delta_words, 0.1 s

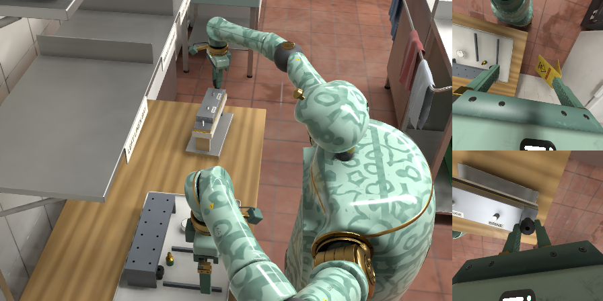R -15 1054 1577, -1 100 0, -33 0 94, 29. L -19 869 646, 0 100 -1, -11 -1 -99, 110. Base. Camera 1221, 1 66 75, 100 -2 0

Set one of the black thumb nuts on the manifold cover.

R right 1 down 1 cw 2 open 11 L right 0 B500500500
